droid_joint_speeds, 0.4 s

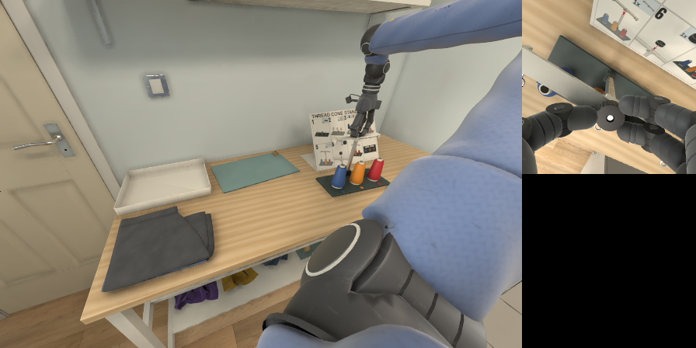R joints 30 130 -47 91 -79 33 164, 262 -964 1004, 0 0 -100, -10 -99 0, 20, tips 0 -23 158, 15 19 160, -15 20 160. Torso joints 490. Base. Head -52 33. Camera 105 -79 1325, 52 -65 -55, -78 -62 0

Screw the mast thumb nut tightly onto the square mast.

[-0.15, 0.09, -0.06, 0.03, 0.21, 0.12, -0.76, 0.82, 0.000, -0.006, 0.000, 0.000, 0.006, 0.000, 0.000, 0.006, 0.000, 0.000, 0.000, 0.000, 0.000, 0.00, 0.00]
